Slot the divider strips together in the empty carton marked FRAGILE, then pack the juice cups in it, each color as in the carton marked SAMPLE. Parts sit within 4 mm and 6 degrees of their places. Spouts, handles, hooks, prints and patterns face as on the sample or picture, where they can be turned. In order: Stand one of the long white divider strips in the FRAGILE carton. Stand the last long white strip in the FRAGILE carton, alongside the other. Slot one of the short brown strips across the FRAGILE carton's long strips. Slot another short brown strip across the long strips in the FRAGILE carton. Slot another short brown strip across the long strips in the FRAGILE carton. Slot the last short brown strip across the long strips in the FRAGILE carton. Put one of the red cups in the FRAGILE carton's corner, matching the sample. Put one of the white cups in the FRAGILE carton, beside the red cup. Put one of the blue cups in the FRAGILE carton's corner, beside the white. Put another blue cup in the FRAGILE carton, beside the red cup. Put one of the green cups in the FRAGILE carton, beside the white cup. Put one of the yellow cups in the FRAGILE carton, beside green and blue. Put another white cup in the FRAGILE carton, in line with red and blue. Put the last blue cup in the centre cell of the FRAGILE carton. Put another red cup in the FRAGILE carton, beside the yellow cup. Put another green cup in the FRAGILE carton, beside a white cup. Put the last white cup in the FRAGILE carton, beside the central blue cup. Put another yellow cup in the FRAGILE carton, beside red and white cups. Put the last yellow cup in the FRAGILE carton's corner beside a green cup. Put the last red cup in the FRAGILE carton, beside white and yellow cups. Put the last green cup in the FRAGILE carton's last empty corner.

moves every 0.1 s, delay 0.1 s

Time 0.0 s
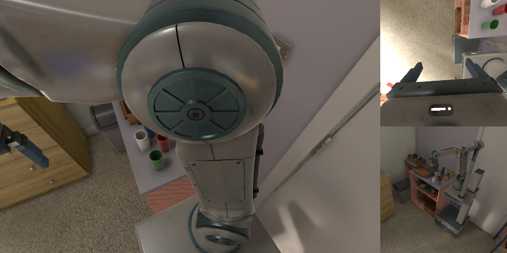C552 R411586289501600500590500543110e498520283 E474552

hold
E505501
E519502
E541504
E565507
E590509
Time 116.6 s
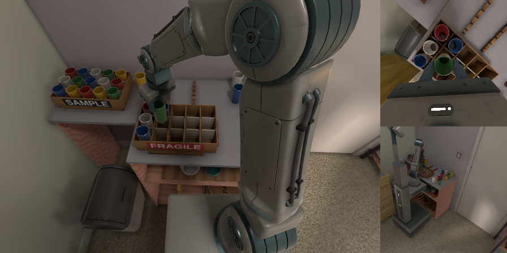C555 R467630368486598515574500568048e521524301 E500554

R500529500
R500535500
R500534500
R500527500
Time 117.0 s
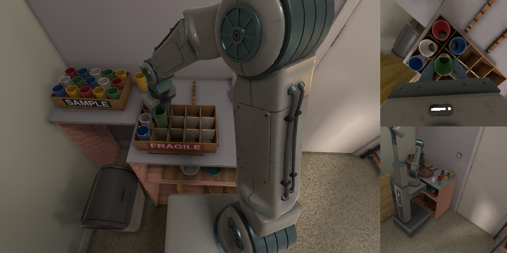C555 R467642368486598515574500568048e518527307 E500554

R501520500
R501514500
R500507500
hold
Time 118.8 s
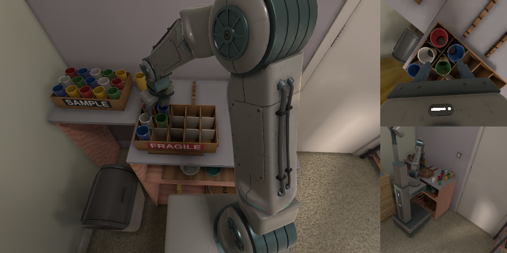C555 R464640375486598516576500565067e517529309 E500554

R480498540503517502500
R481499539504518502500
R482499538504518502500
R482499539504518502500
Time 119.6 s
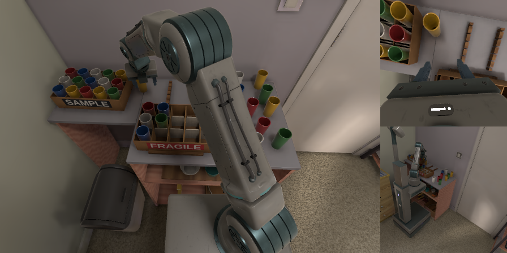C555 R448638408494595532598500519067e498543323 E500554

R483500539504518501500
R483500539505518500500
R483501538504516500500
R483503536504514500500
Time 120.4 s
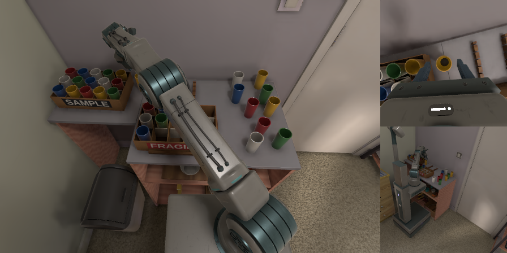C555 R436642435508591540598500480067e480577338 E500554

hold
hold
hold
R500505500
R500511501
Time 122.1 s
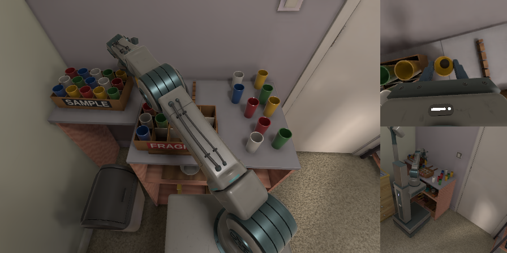C555 R436652435508591540598500480048e479581339 E500554

hold
R500500500500500500496
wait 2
R500491500500500500504
R500480500
R501465500
R501456500
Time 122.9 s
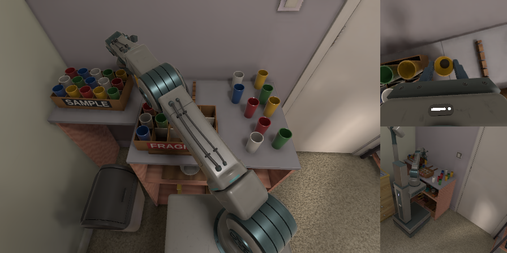C555 R436648435508591540598500481048e479580339 E500554

R501450499500501500500
R502451496500502500500
R506464483500505500500
R512478469500507500500
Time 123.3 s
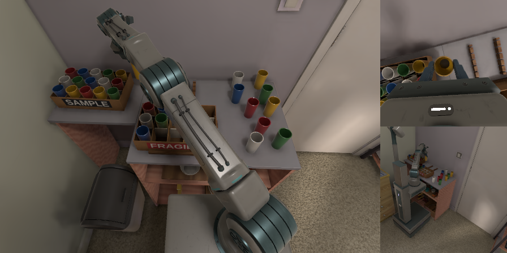C555 R437628435509591540598500479048e481576338 E500554

R516488458500509500500
R519496453500510500500
R519500451499511500500e510457464
R520500450499511500500
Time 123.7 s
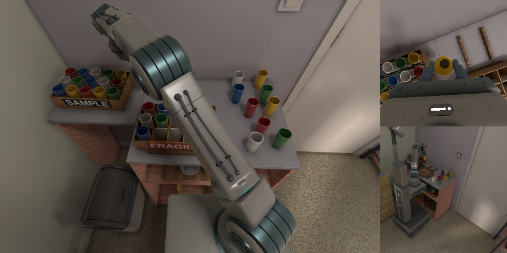C555 R443622419513591539594500467048e484554323 E500554

R520500450499511500500
R519501450499511499500
R519500450499512499500
R520500450499512500500
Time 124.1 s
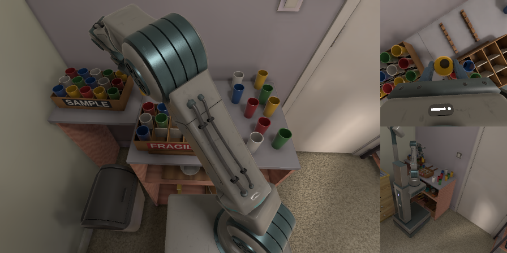C555 R451622397519591536588500452048e488539308 E500554

R520500450500511500500
R520500450500511500500
R519500450499511499500
R519500451499511499500
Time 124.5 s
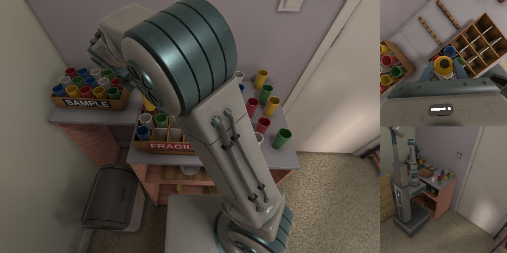C555 R459622376525591533579501438048e495530294 E500554

R518505454499510500500
R516511459499508500500
R510516472
R504519487500502499500
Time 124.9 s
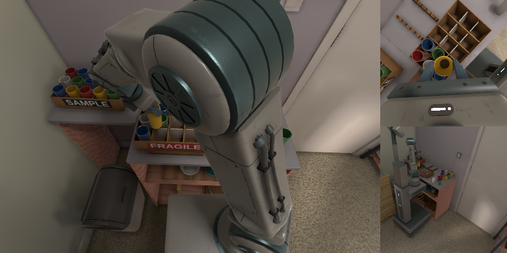C555 R467624356529591528569501428048e502524285 E500554

R501514497
hold
R500500500
hold
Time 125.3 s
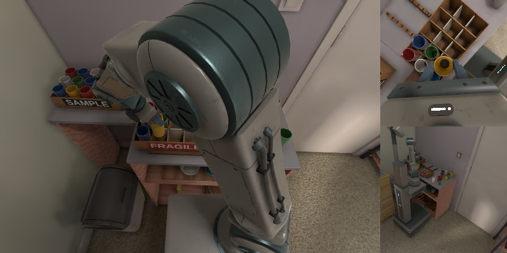C555 R468630353530591528568500426048e501525285 E500554

hold
R500505500
R501513500
R501525500
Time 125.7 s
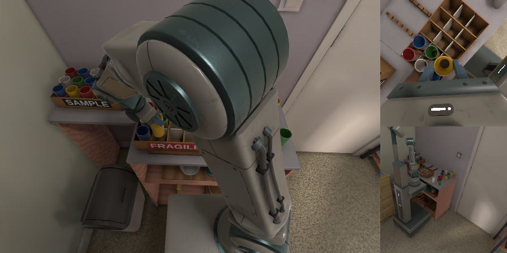C555 R468631353530591528568500426048e500525285 E500554

R500533500
R500533500
R500529500
R501522500
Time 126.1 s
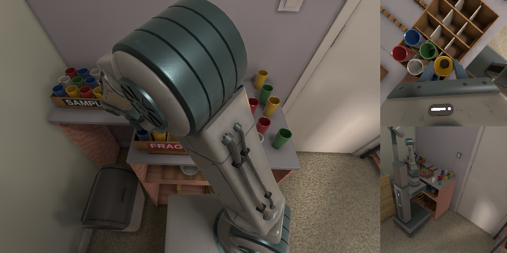C555 R468643353531591528568500426048e494529288 E500554

R500515500
R500508500
hold
hold
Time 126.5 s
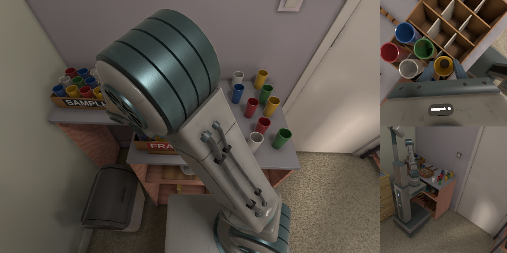C555 R468650353530591528568500426048e489532290 E500554

R500501500499500500519
hold
hold
hold
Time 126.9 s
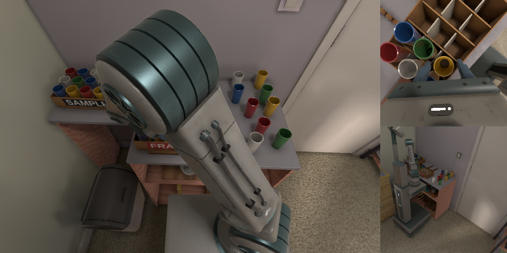C555 R468651353530591527568499426067e489532291 E500554

hold
hold
R500489500
R503478500
R515471499500500501500
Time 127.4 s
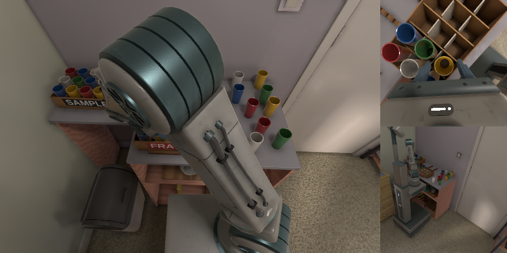C555 R469648353530591527568499426067e490531290 E500554

R529472498
R543481497498500503500
R551492497496500504500
R554499496495500505500
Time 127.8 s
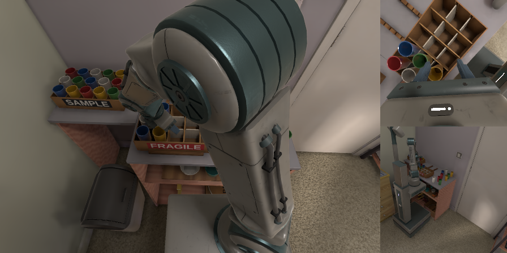C555 R482638352527593525568500426067e504524286 E500554

R554501496494500506500
R554501496494500506500
R554500496494500506500
R554500495494500505500
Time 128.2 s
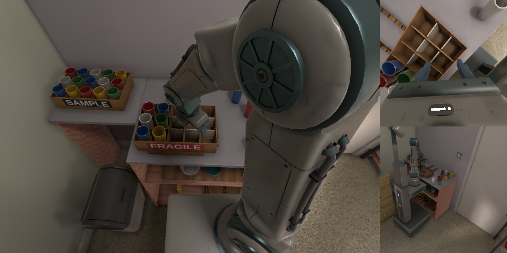C555 R505638350519597517568500427067e520520283 E500554

R554501495495500505500
R554501496495500506500
R554500496494500506500
R555500496494500505500
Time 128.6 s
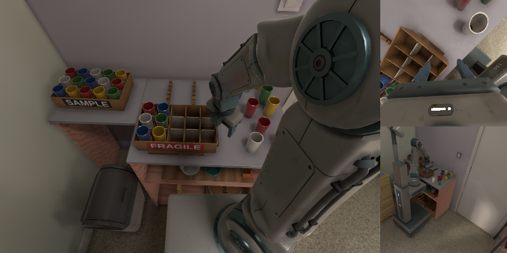C555 R529638348509599509568501426067e530518280 E500554

R554501496494500505500
R552502496495499505500
R548505497496499504500
R535510497
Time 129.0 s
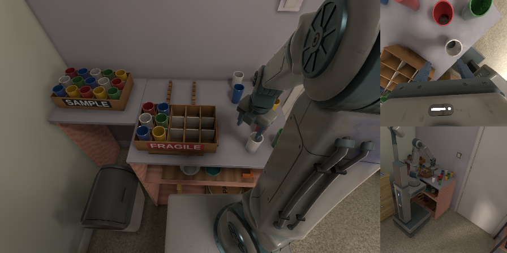C555 R551639346501600502568501426067e533519284 E500554

R520512499499500500500
R508509500
hold
hold
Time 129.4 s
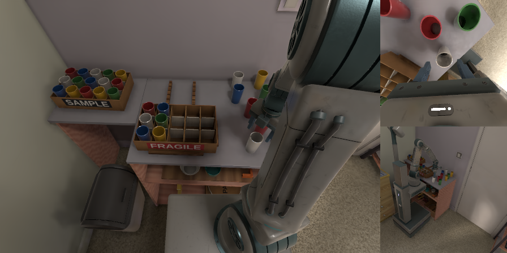C555 R559643346500600500568500426067e533520291 E500554

hold
hold
R501505500
R501511500
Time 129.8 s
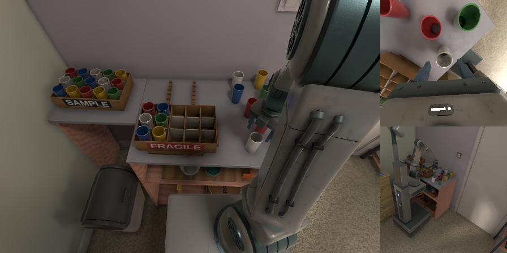C555 R559643346500600500568500427067e532520291 E500554

R501517500
R500519500
R500517500
R500513500
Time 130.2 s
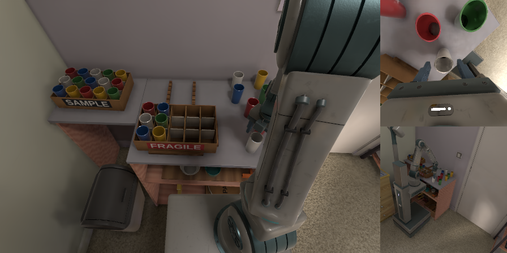C555 R559650346500600500568500426067e531522298 E500554

hold
R500502500
hold
hold
R500500500500500500479
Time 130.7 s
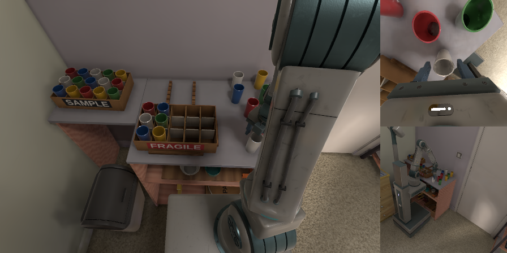C555 R559653346500600500568500427067e531523301 E500554

hold
hold
R500500500500500500494
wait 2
R500490500
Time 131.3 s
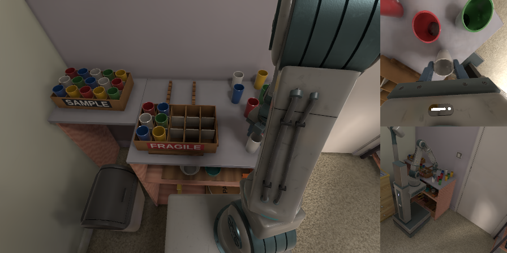C555 R559653346500600500568500427049e531523301 E500554

R500480500
R500467500
R499458501
R493454504
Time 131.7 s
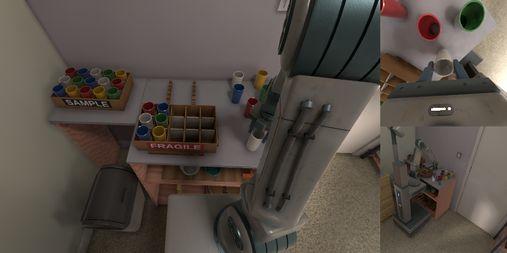C555 R559645346500600500568500427049e532521293 E500554

R484458507
R471473514
R460489520
R454498524
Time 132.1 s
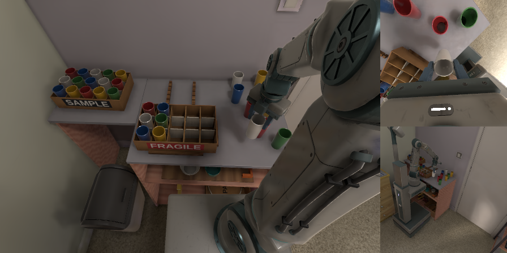C555 R552628349500600500568500426049e535518280 E500554

R453500523
R454500522
R454500523e479505518
R454500523e477506518
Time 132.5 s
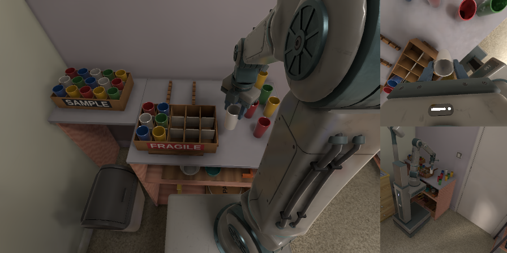C555 R533628359501600500568499427049e529519286 E500554

R454499523
R455499523
R454500523
R454500523
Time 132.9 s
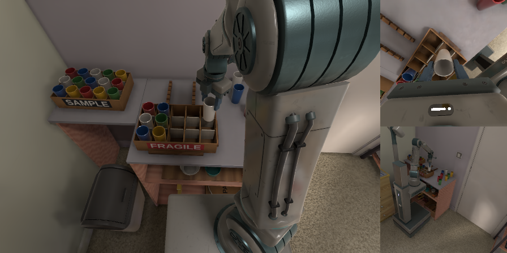C555 R513628369501600500568499427049e519522294 E500554

R454500523
R457500521
R460501519
R471505514
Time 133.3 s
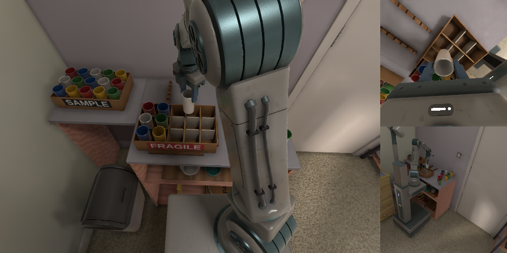C555 R493628379501600500568499427049e509528302 E500554

R483508509
R493506504
hold
hold
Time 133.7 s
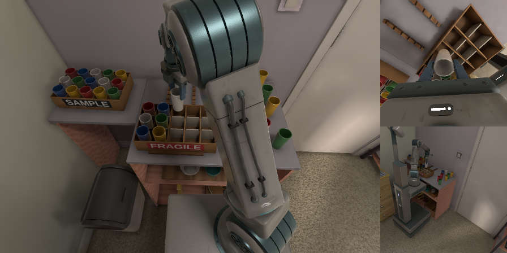C555 R485631383501600500568500427049e504531307 E500554

hold
hold
R501508500
R500518500
R500529500
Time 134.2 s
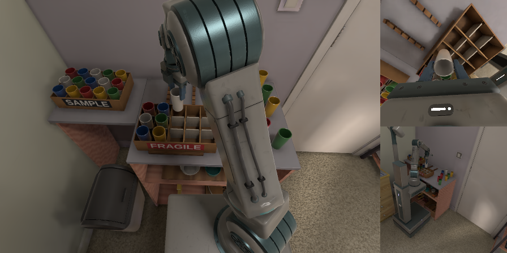C555 R485632383500600500568500427049e503532307 E500554

R500535500
R501534500
R500527500e491510510
R500520499e492508507
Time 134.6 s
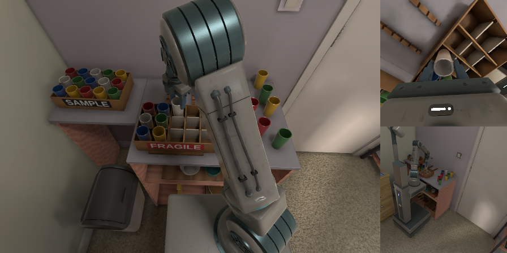C555 R485646383501600500568500427049e500536313 E500554

R500514499
R501507500
hold
hold
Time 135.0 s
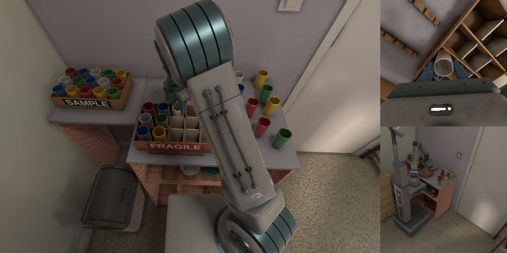C555 R485652383500600500568500427049e498538315 E500554

hold
R500499500500500500518
hold
hold
hold
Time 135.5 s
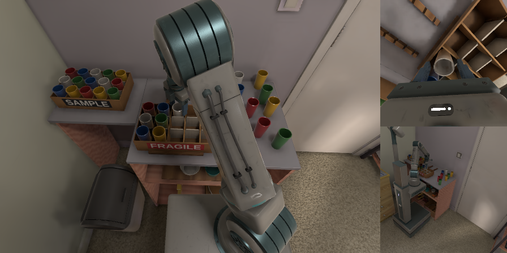C555 R485652383500600500568500427067e498538315 E500554

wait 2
R500491500
R502480501
R510471504
R520469509
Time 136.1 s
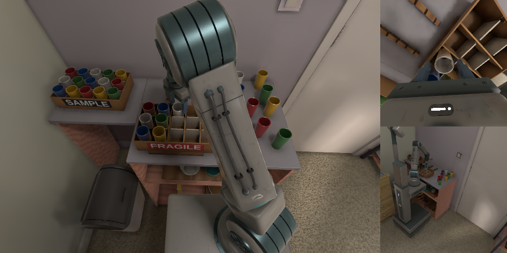C555 R485648383500600500568500427067e499537313 E500554

R533478515
R543490519
R548497522
R549500522
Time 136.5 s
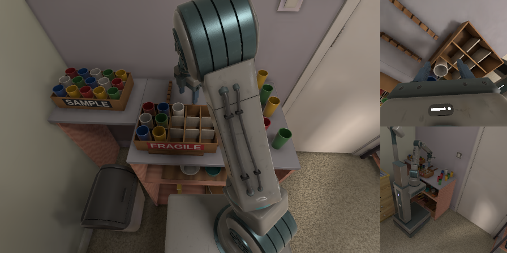C555 R498639389500600500568500427067e506534314 E500554

R549500522
R548500522
R548500522
R548500521
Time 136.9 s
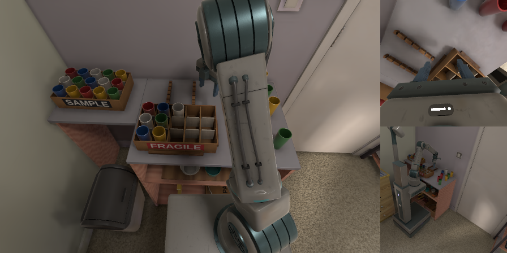C555 R519638398500600500568500427067e513537321 E500554

R549500521
R548501521
R546502521
R541505519
